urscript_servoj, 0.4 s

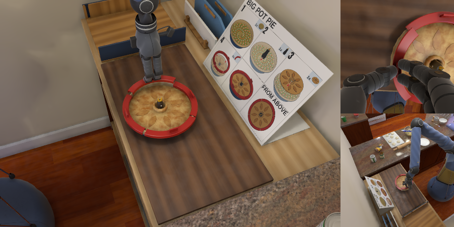R joints -30 135 10 112 -50 24 -99, 664 -526 128, 0 0 -100, -56 -83 1, 0, tips 0 -11 177, 15 11 178, -15 11 178. Torso joints 623. Base. Camera 113 -999 819, 51 36 -78, 58 -81 0
servoj([-0.5255, 2.3488, 0.1758, 1.9529, -0.8783, 0.4247, -1.7284])
rq_move(255)
set_thumb([0.000, -0.011, 0.177])
set_index([0.015, 0.011, 0.178])
set_middle([-0.015, 0.011, 0.178])
set_torso([0.623])
set_base([0.000, 0.000, 0.0000])

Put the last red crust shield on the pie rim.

servoj([-0.5642, 2.3566, 0.1935, 1.9487, -0.8603, 0.4085, -1.7088])
set_thumb([0.000, -0.003, 0.173])
set_index([0.015, 0.004, 0.176])
set_middle([-0.015, 0.005, 0.176])
set_base([0.000, 0.000, -0.0004])
